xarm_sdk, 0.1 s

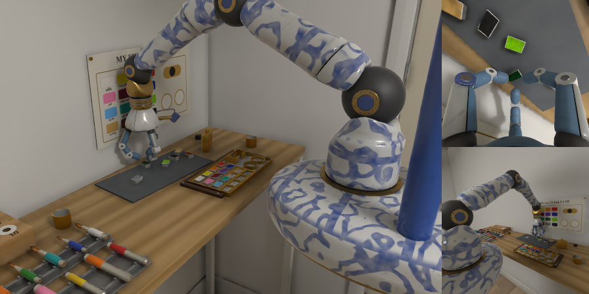R 637 12 33, 0 0 -100, -24 97 0, 27, tips 0 -21 133, 19 11 133, -18 10 133. Base. Camera -77 761 474, 49 -79 -37, -85 -53 1
arm.set_servo_cartesian([636.9, 12.5, 33.4, -179.9, -0.2, -165.8])
arm.set_gripper_position(160)
arm.move_thumb(0.0, -21.4, 132.9)
arm.move_index(18.6, 10.7, 132.6)
arm.move_middle(-18.4, 10.5, 132.9)
base.move(0.0, 0.0, 0.0)

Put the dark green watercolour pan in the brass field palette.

arm.set_servo_cartesian([637.0, 12.6, 29.5, -179.9, -0.2, -165.9])
arm.set_gripper_position(157)
arm.move_index(18.4, 10.2, 132.8)
arm.move_middle(-18.2, 10.3, 132.8)
base.move(0.1, 0.0, 0.0)
